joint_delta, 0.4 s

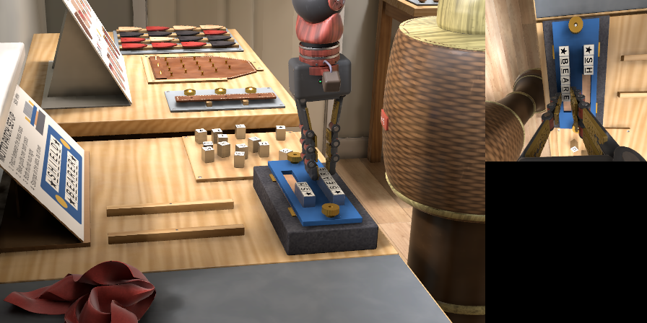R joints -42 19 38 102 3 25 120, 366 312 72, -7 -3 -100, 99 16 -7, 19. Torso joints 261. Camera 527 1555 555, -2 -93 -36, -100 2 1

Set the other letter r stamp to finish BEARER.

R501501500500505501495510
